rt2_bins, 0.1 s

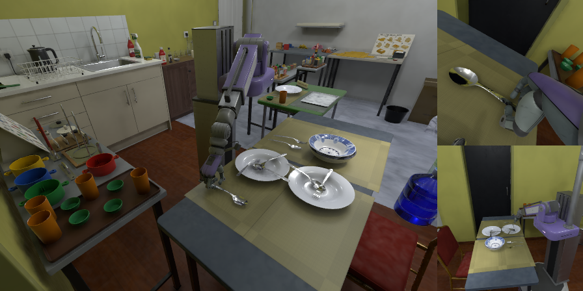R 157 -607 -3, 24 -1 -97, -22 -97 -5, 5, tips 18 31 104, 18 65 105, 6 36 87, -9 32 79, -19 32 71. Base. Camera 482 -1178 609, -41 74 -53, 88 47 -3

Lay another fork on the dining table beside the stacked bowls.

0 129 129 135 128 128 125 242 128 128 128 128 128 128 128 128 128 128 128 128 128 128 128 128 128 128
